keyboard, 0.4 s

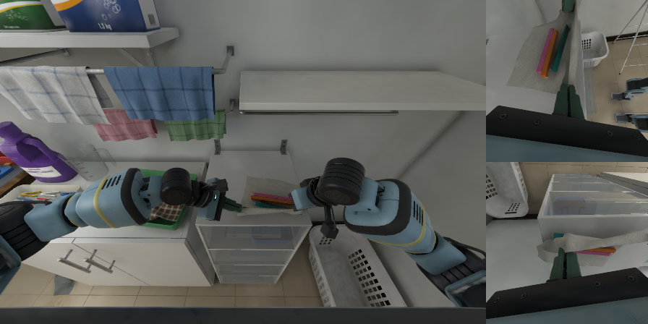R 173 437 276, -9 94 34, -97 0 -23, 3. L -19 462 281, 69 71 14, -16 34 -93, 2. Base. Head 0 43. Camera 1397, 0 68 73, 100 0 0

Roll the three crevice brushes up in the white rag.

R> d1 f3 s3 x3 L> f1 s1
